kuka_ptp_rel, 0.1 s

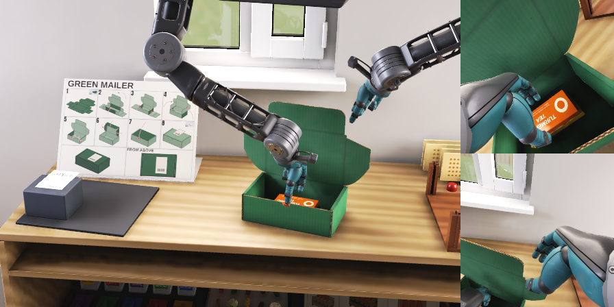R joints -47 76 -66 138 98 60 -42, 43 -181 292, 10 41 -91, 99 -7 8, 40, tips 15 20 124, 24 74 125, 6 74 125, -10 40 66. L joints -28 10 -78 78 -68 -71 100, -14 -41 71, 1 8 -100, -100 7 -1, 64, tips 14 -7 124, 23 -86 125, 6 -86 125, -10 -41 60. Torso joints 695. Base. Camera -1631 -410 867, 88 30 -38, 32 -95 1

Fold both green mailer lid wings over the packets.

R: GRIP(39.7)
L: PTP_REL {A1 0.63, A2 4.51, A3 -0.83, A4 3.04, A5 -1.51, A6 4.80, A7 6.56}
L: GRIP(60.0)
L: SET_thumb({thumb_x 0.1, thumb_y -1.1, thumb_z 0.0})
L: SET_ring({ring_x 0.0, ring_y 0.3, ring_z 1.7})
